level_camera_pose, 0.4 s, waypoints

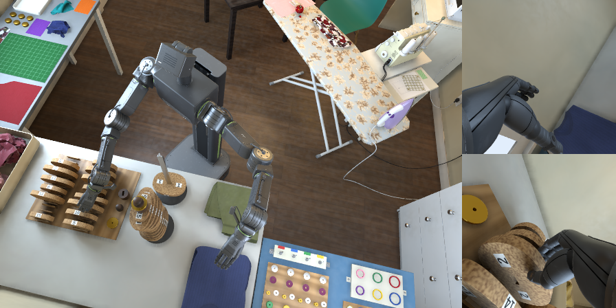R -591 1442 367, -50 87 4, -18 -6 -98, 17, tips 13 25 104, 17 55 105, 4 55 105, -10 55 103, -23 51 92. L 70 1119 118, -13 98 -17, 59 21 78, 81, tips 13 10 103, 18 -89 104, 3 -90 105, -11 -90 102, -24 -88 86. Base. Camera 1569, 7 90 42, 100 -8 0
R352861342450587504482494402017t500500500i500500500m500500500r500500500l500500500 L517780280487598483559521578081t500500500i500500500m500500500r500500500l500500500 B500500500

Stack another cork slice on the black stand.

R354852343449586503483493402002t502521492i500490497m500493497r500496499 L517780280488598484559520578081
